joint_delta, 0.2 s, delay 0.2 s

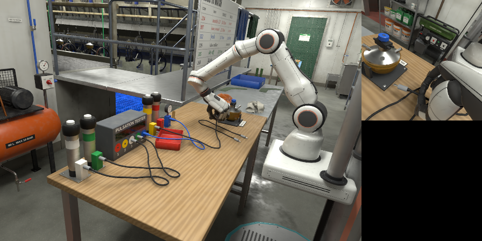R joints 9 32 96 -54 102 143, 510 -190 48, 5 -24 -97, -98 -17 -1, 0, tips 26 59 154, 28 76 156, 9 64 88, -15 62 79, -31 60 72. Torso joints 503. Base. Camera 130 1106 531, 40 -85 -35, -89 -45 8

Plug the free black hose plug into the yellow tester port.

R499499501500500501500t501513493i500488493m500500500r500500500l501499500 B500564500
